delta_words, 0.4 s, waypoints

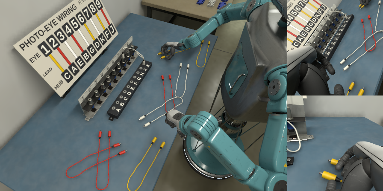R 128 900 986, -50 82 -28, -48 1 88, 14, tips 17 26 106, 17 68 107, 6 44 74. L 119 715 370, 0 100 0, 59 0 -81, 14, tips 17 -26 107, 17 -68 107, 6 -43 75. Base. Camera 909, 0 80 60, 100 0 0

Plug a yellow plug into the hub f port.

R left 3 down 13 near 1 close 1t500500500i500500500m500500501 L right 0 close 1t500500500i500500500m500500500 B500500500
